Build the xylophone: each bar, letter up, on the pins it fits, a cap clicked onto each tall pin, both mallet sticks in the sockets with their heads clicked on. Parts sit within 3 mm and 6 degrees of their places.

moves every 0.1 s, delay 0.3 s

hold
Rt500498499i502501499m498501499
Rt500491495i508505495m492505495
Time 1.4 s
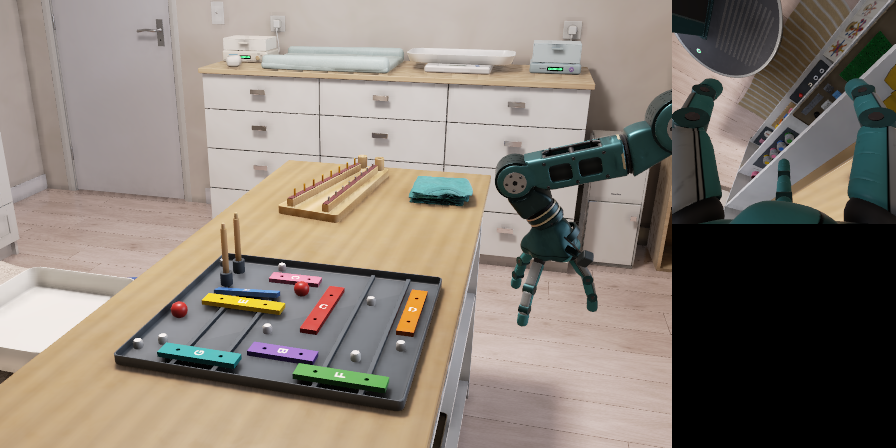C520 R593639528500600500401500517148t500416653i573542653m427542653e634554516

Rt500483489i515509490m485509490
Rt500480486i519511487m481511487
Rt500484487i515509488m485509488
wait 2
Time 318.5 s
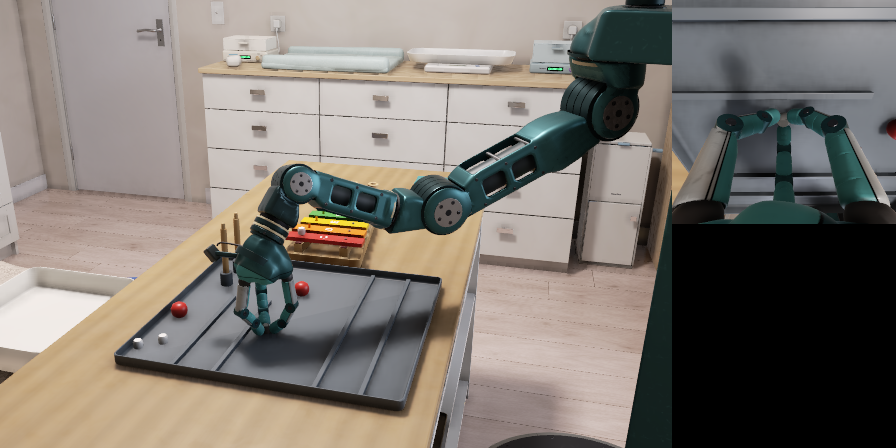C520 R470638506500600500572500570011t500486652i511506652m488507652e544596536

R506478537500501499500
R509476548
R511476555500502500500
R511477558
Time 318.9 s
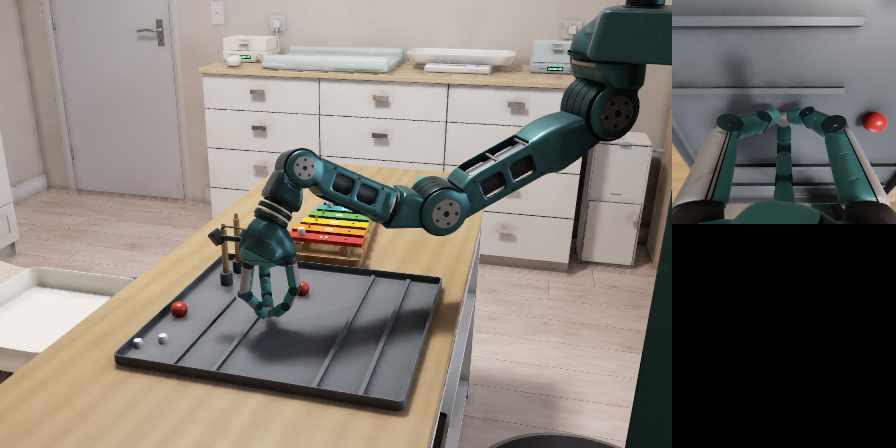C520 R471632514500600500572500569011t500486652i511507652m488507652e544597539

R511477558500501499500
R511480559500502499500
R510483561
R511488562501502499500
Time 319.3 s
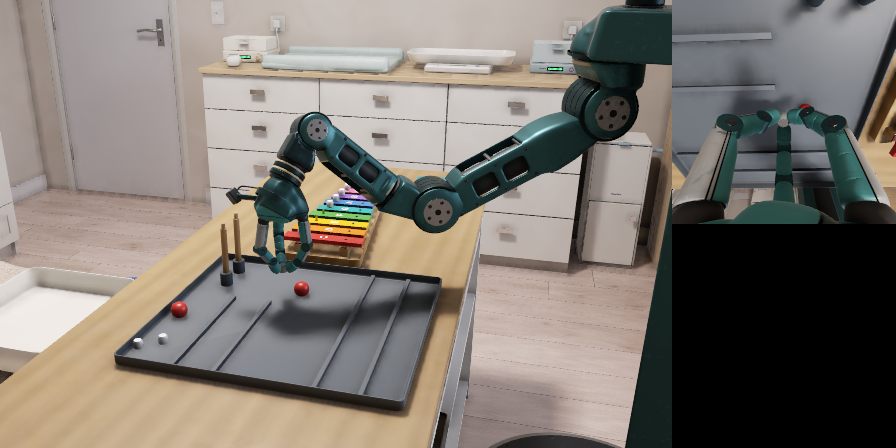C520 R476622537499600500573500568011t500486652i511507652m488507652e544601551

R511491561
R512496562500502500500
R512499562500502500500
R511500562
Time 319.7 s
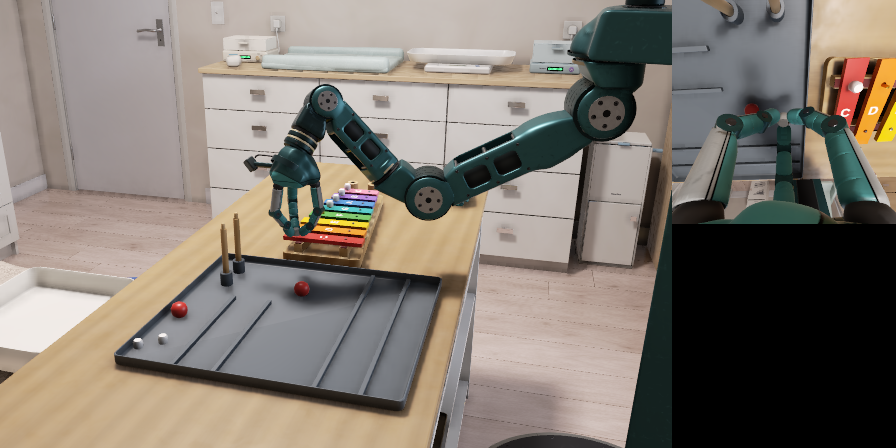C520 R481615564500600500575500566011t500486652i511507652m488507652e544600566

R511500562500501499500
R511501562500502499500
R511504560501502500500
R510508551i490493494m510492494
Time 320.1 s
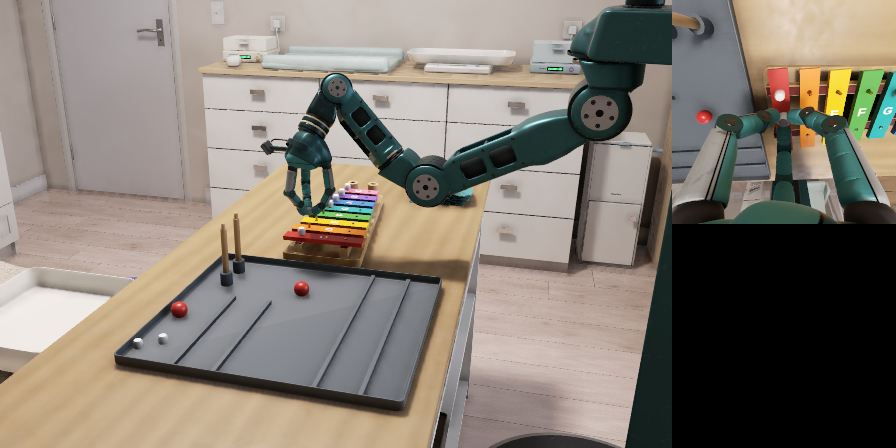C520 R486615591500600500577500564011t500486652i511507652m488507652e547599582

R508512541m510492494
R505513526500501500500m510492494
R502511513m510492494
R501507505m510492494
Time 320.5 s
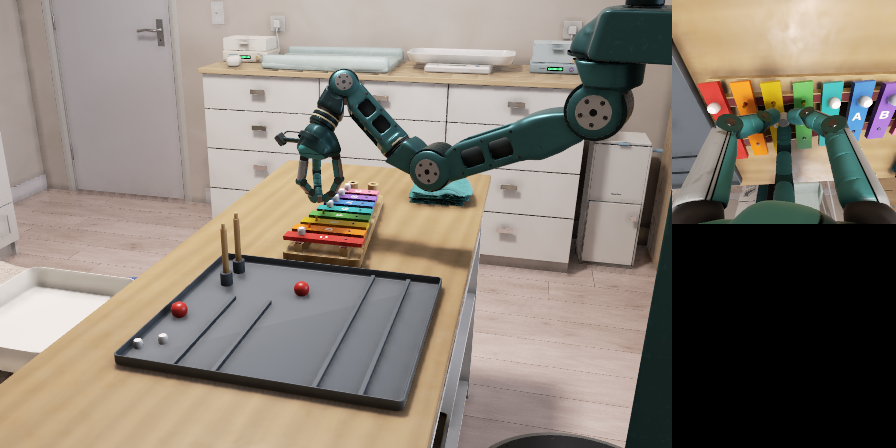C520 R491617615500600500578500563011t500486652i511507652m488507652e551595596

R501504501t500509496m510492494
R500502500m510492494
Ri490493495m510492494
Ri490493495m510492494
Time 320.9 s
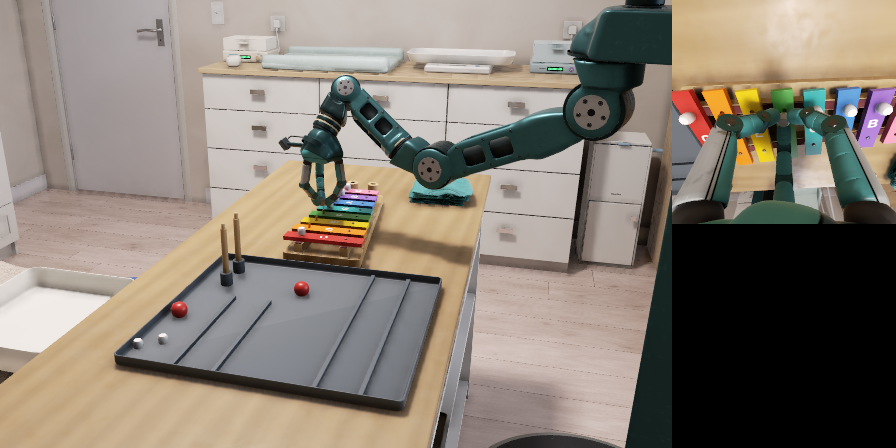C520 R492621620500600500578500562011t500486652i511507652m488507652e554596599

Rm510492494
Ri490493494m510492494
Ri490493494m510492494
Ri490493494m510492494
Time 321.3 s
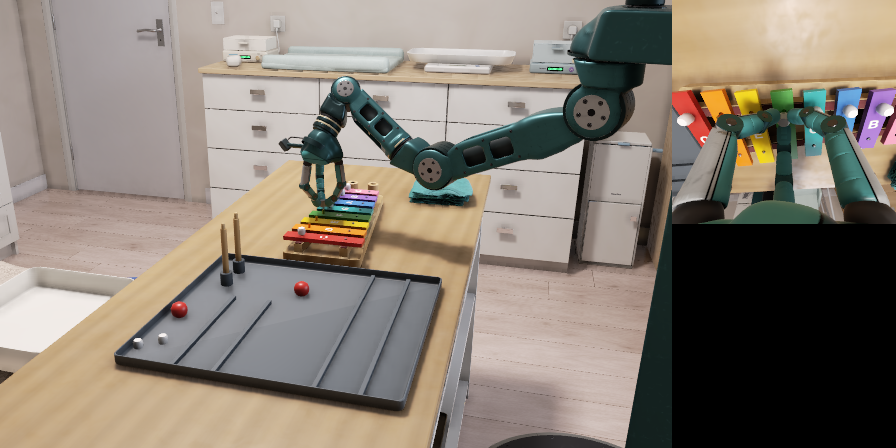C520 R492622620500600500578500562011t500486652i512507652m488507652e554596599

R501502500i490493494m510492494
R501505499500499500500i490493494m510492494
R501507499i490493494m510492494
R501507499i490493494m510492494
R500506500i490493494m510492494
R500505500i490493494m510492494
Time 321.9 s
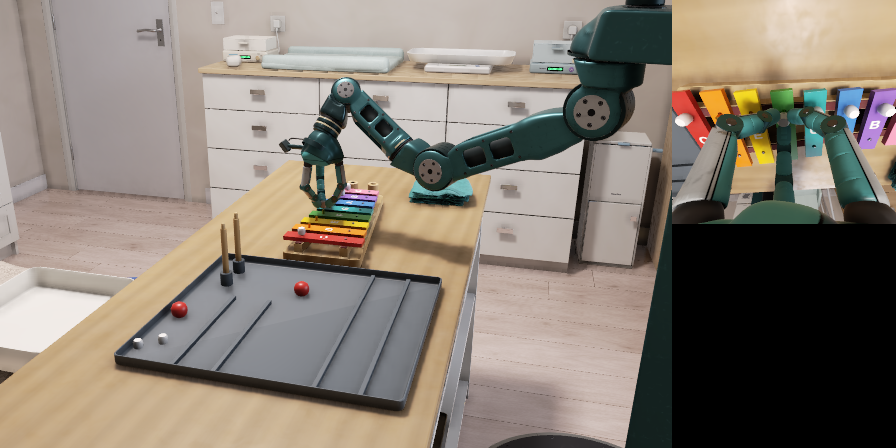C520 R492623620500600500578500562011t500486652i511507652m488507652e554597599

R500503500i490493494m510492494
Ri490493494m510492494
Ri490493494m510492494
Ri490493494m510492494
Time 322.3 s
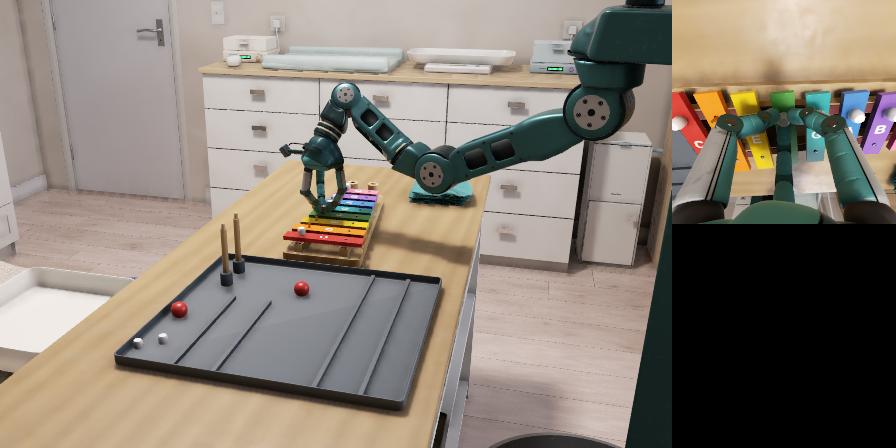C520 R492625620500600500578500563011t500486652i511507652m488507652e555598599

Rt500507497i492495496m507494496
Rt500502499i497498499m503498499
Rt500499500i501500500m499500500
Rt500499500i501501500m499501500
Rt500498500i502501500m498501500
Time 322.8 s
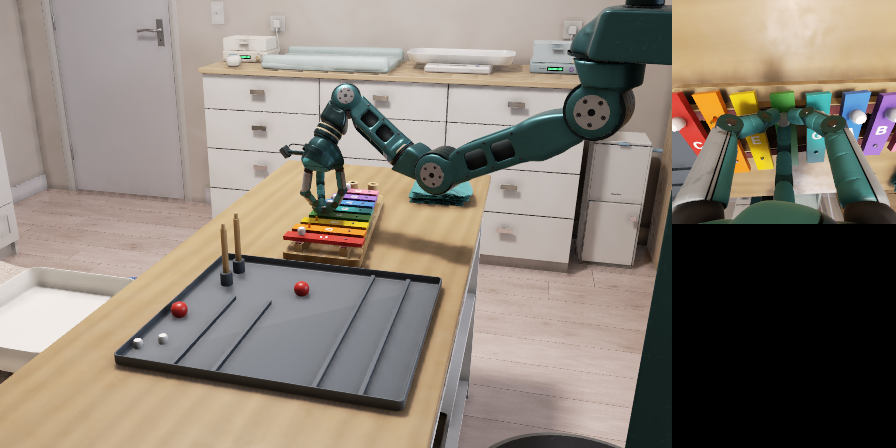C520 R492626620500600500578500563011t500486652i512507652m488507652e555598599

Rt500498500
Rt500496500i503502500m497502500
Rt500497500i504502500
Rm497502500
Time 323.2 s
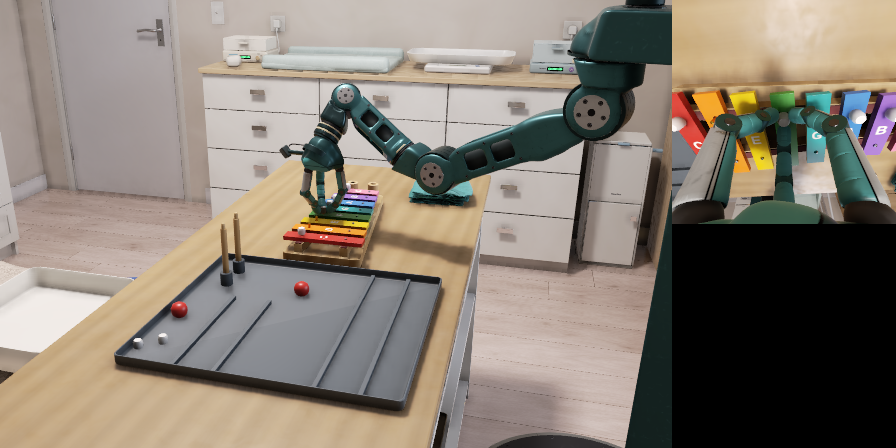C520 R492625620500600500578500563015t500484652i513508653m486508652e555598599

Rt500499500
hold
hold
R498493495t500497500i502501499m498501500
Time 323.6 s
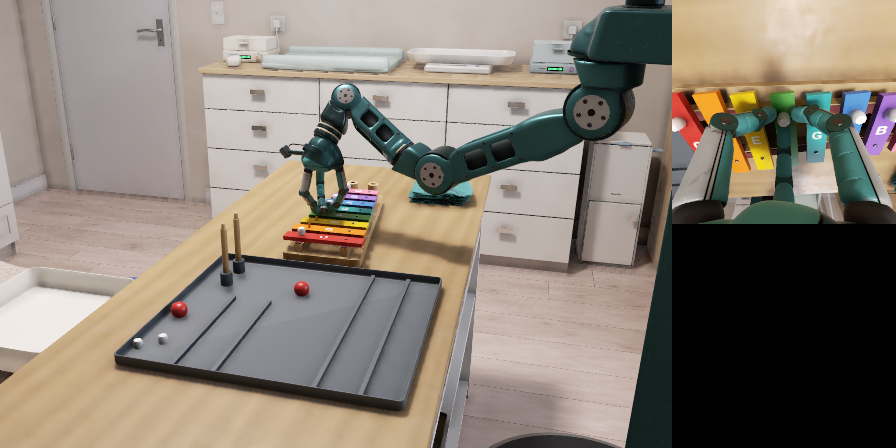C520 R492626620500600500578500563022t500480652i517510653m484510652e555598599

R496486489
R491481478499501502500i502501500m498501500
R486479466497501503500
R481479455496502504500
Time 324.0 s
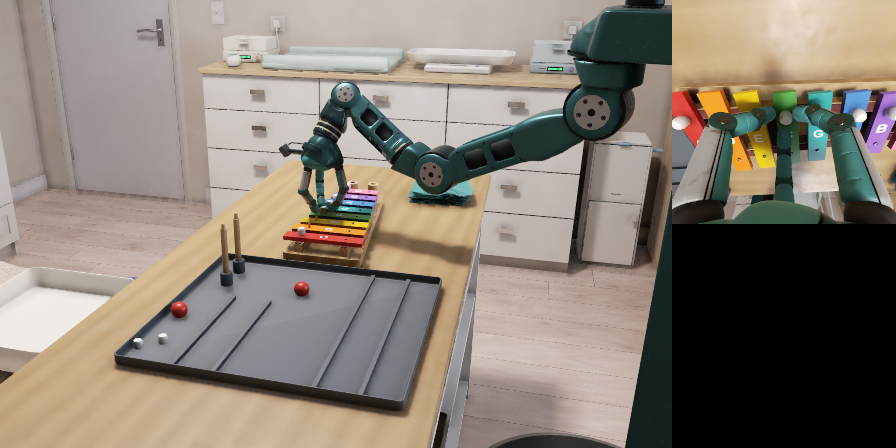C520 R492624619500600500578500563025t500479652i518510652m482511652e554598598

R479480449496502505500
R478481446495502506500
R478481446495503507500
R478480447495503508500
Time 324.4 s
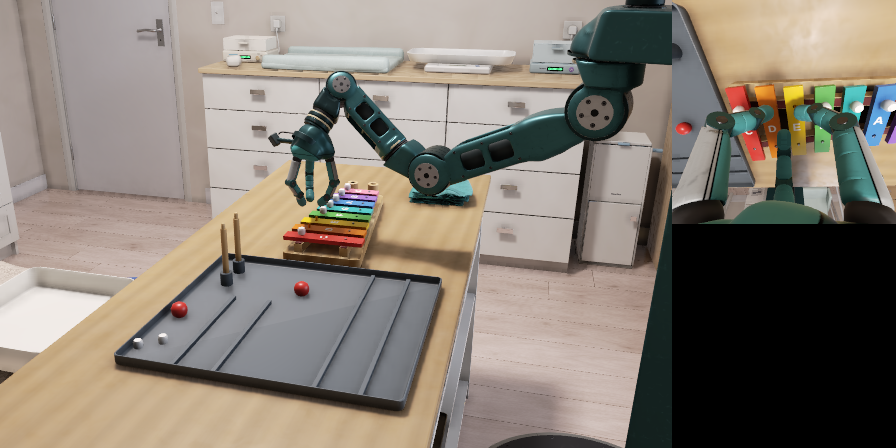C520 R485615603495600496579506561029t500477652i520511653m480511652e550597593

R478480446494503508500
R477481446494503508500
R478481447495503507500
R478481447495503508500
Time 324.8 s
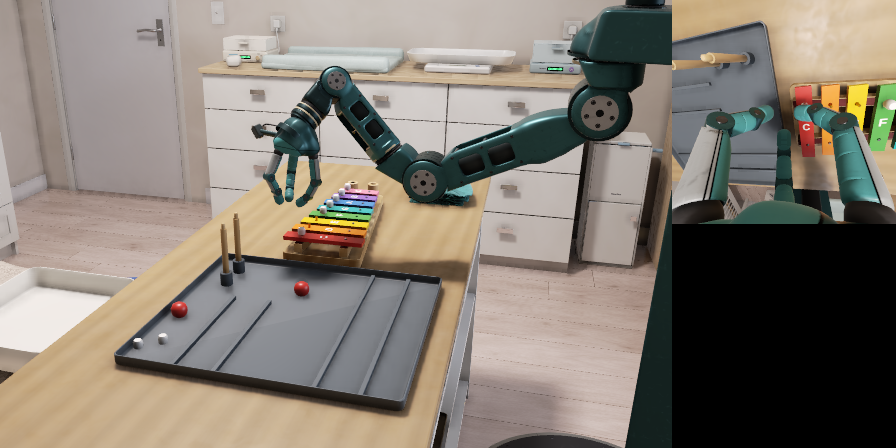C520 R475606579484598490580519557029t500477652i520511653m480511652e546597582

R478481446495503508500
R478481446495503508500
R478481446495503508500
R478482447495502507500
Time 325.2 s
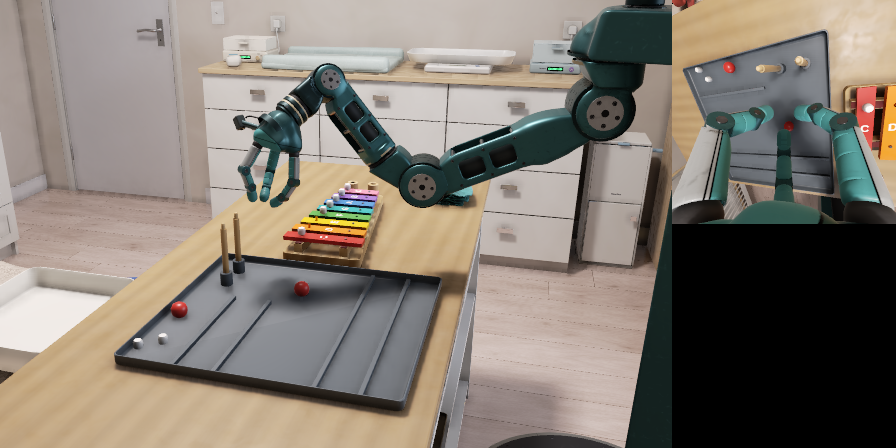C520 R464598556473595483580532551029t500477652i520511653m480511652e542595569

R479482448496502506500
R482483454497502506500
R485486462498502505500
R489490473498501503500
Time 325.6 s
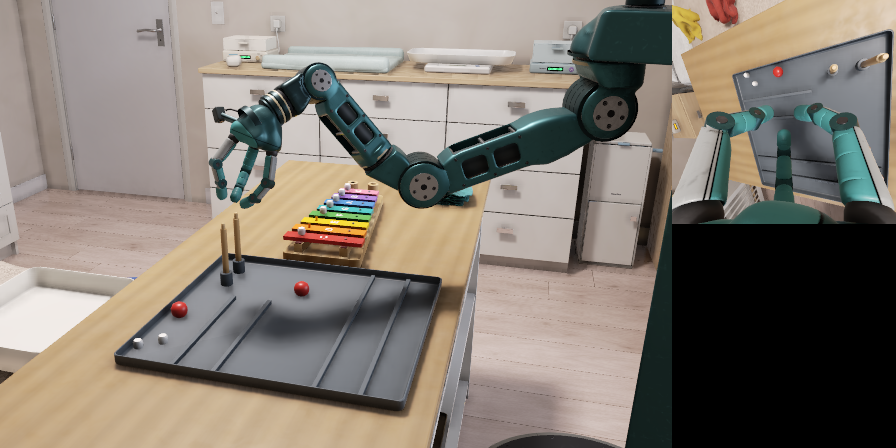C520 R454590532463590478578543546029t500477652i520511653m480511652e539590556

R492493483499501502500
R496497492
R499499498500500501500
hold
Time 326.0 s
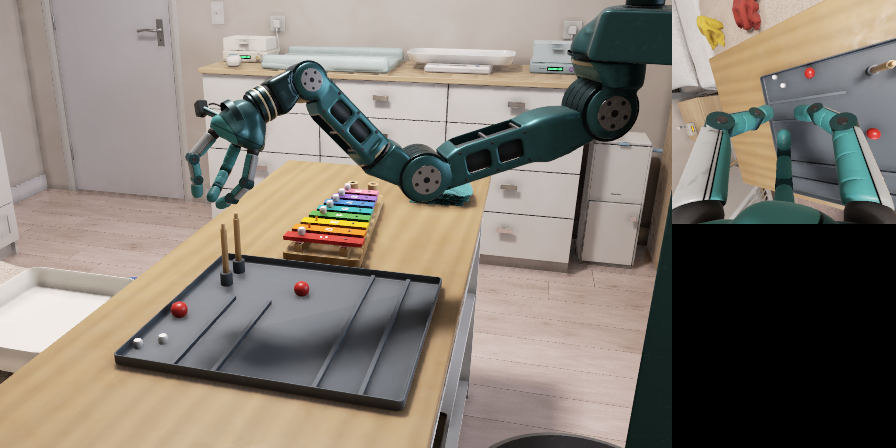C520 R448584517458587476576549542029t500477652i520511653m480511652e537584546

hold
hold
B500500496
B499500489
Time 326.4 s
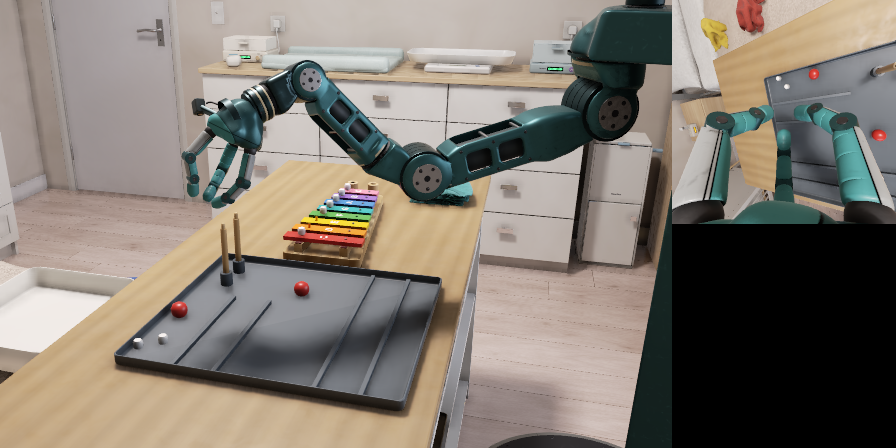C520 R447584516456587476576550542029t500477652i520511653m480511652e537583545

B498500480
B498500473
R501500501 B497500466
R500500502 B497500459
B496500452
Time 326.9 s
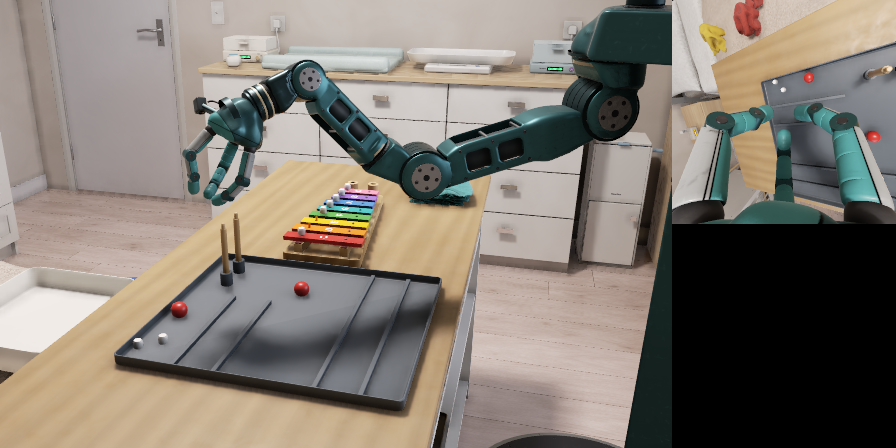C520 R447584521456587477577550540029t500477652i520511653m480511652e537583548

B496500445
B495500439
R501500501 B495500435
B494500430
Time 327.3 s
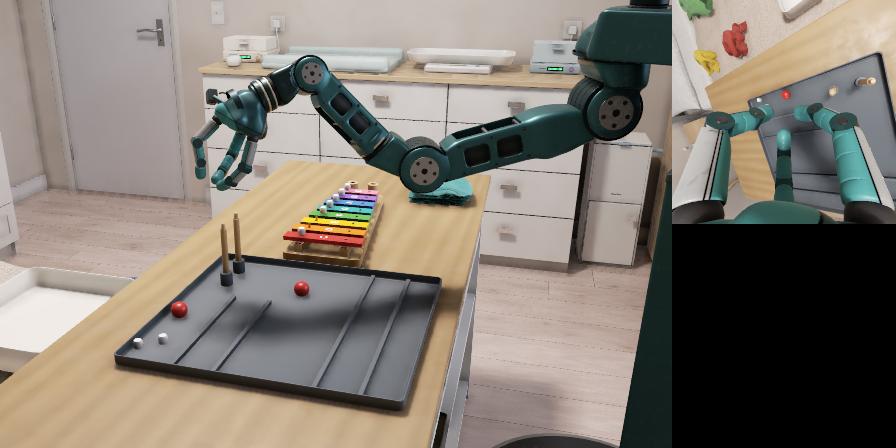C520 R446584543453587483581550531029t500477652i520511653m480511652e539583559

B494500426
B494500423
B494501420
R500500501 B493501417
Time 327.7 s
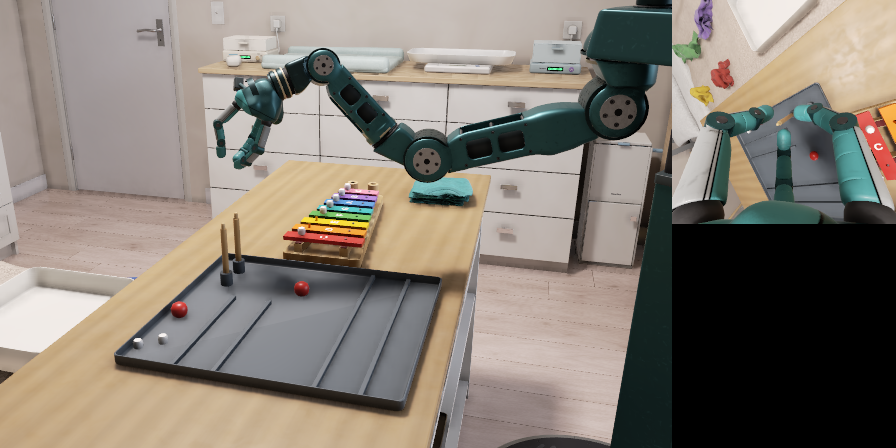C520 R451584579451587492586550514029t500477652i520511653m480511652e545583576

B493501416
B493501416
B493501416
B493501418
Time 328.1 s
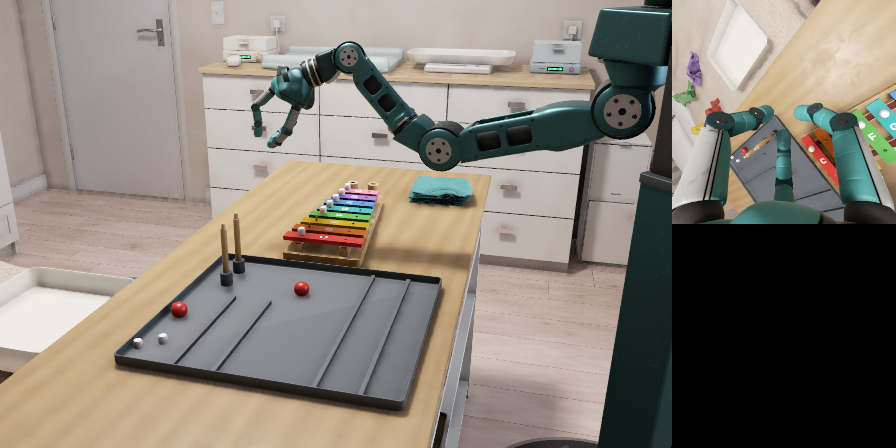C520 R466584620451587504587550493029t500477652i520511653m480511652e557583595

B494501420
B494501422
B494501425
B494501429
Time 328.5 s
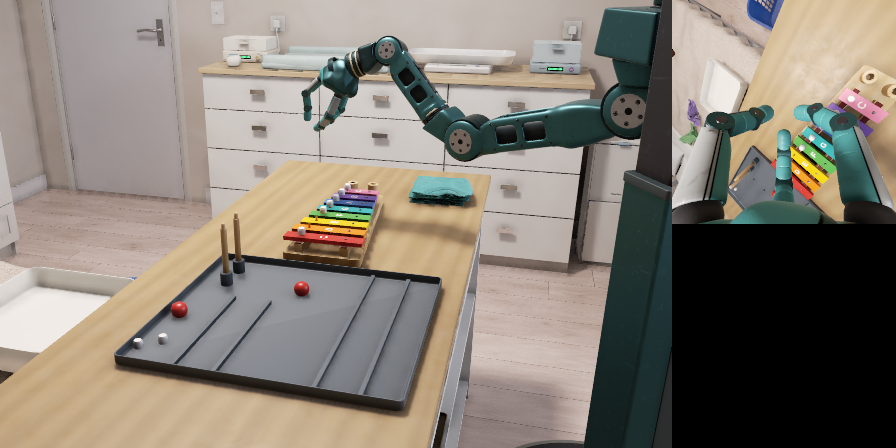C520 R492584659453587516582550472029t500477652i520511653m480511652e574583611

R499499499 B495501433
B495500439
B496500445
B496500451
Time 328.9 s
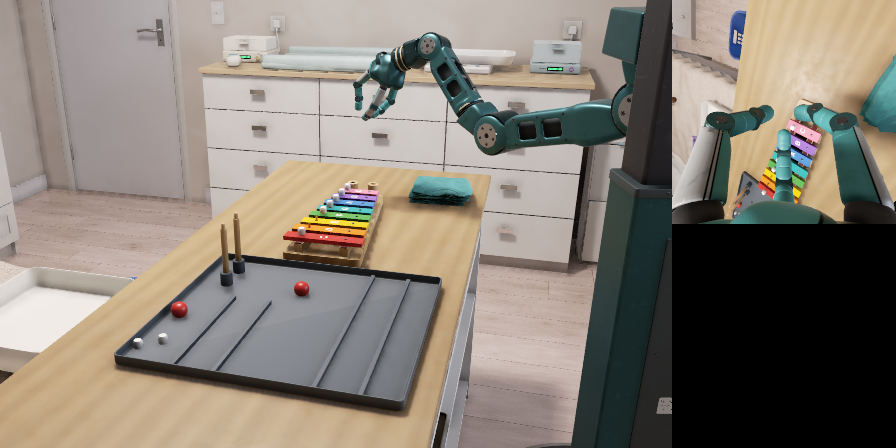C520 R523584687458587526574550454029t500477652i520511653m480511652e592583622

B497500457
R500500499 B497500464
R499500499 B498500471
B498500478
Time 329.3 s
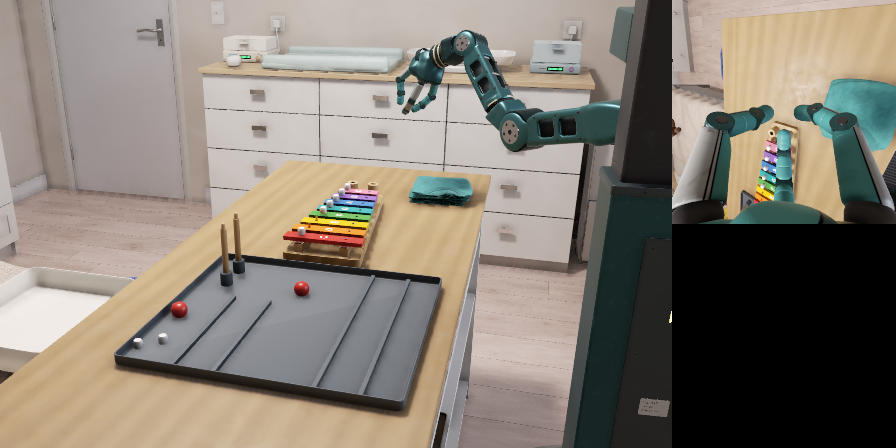C520 R550584702463587533565550442029t500477652i520511653m480511652e607583627

B499500486
R499500500
B495500499
R499500500 B484500501
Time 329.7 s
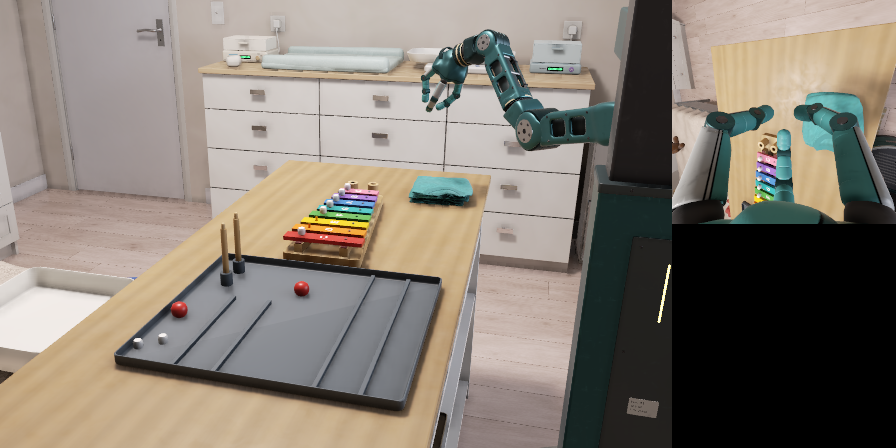C520 R565584709466587537559550436029t500477652i520511653m480511652e615583629

B472500501
B460500502
B451500501
B443500501
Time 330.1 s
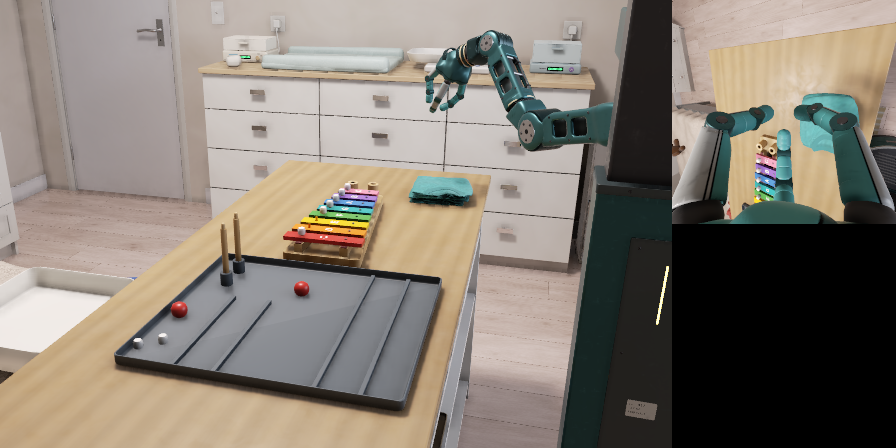C520 R567585708467587537558549435029t500477652i520511653m480511652e615583626

B439500501
B435500501
B435500501
B437500501
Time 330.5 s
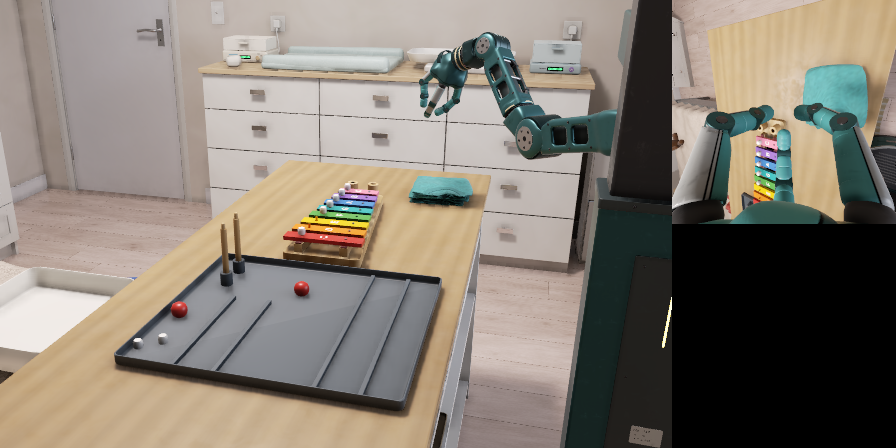C520 R560584688467587537558550436029t500477652i520511653m480511652e609583607

B442500501
B448500501
B456500500
B467500500
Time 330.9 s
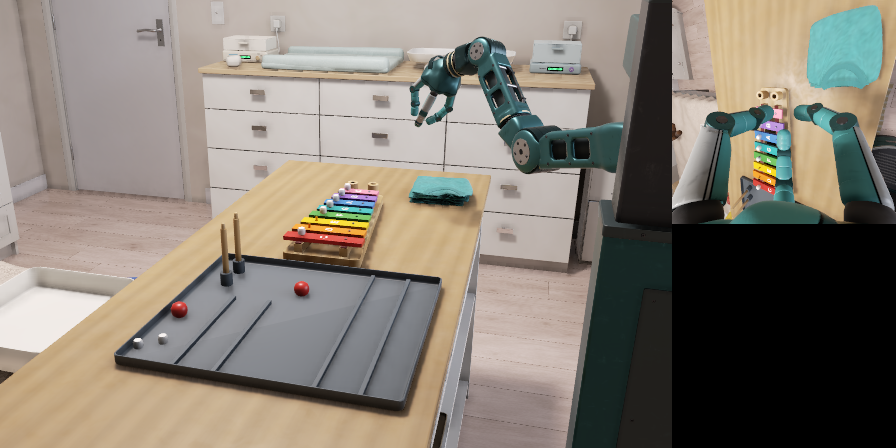C520 R551583660467587537559550436029t500477652i520511653m480511652e600583580

B479500500
B491500501
B499500504
B503500511
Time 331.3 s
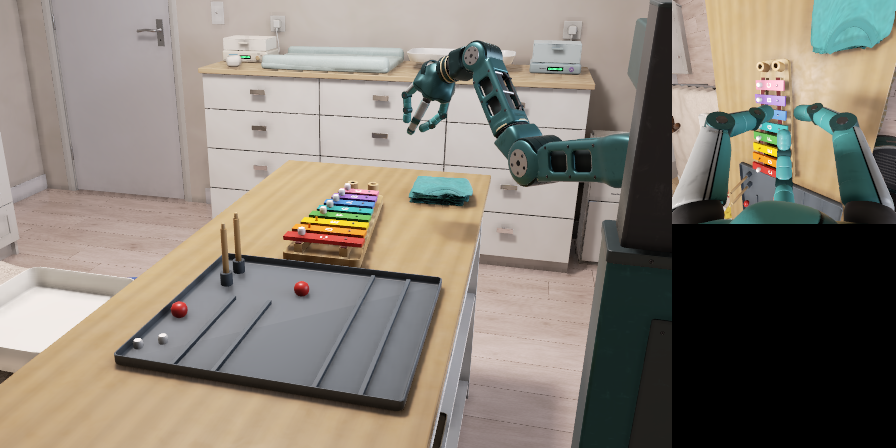C520 R545583641467587537559550436029t500477652i520511653m480511652e594583561

B503500521
R498499498 B504500531
B505500540
B506500548
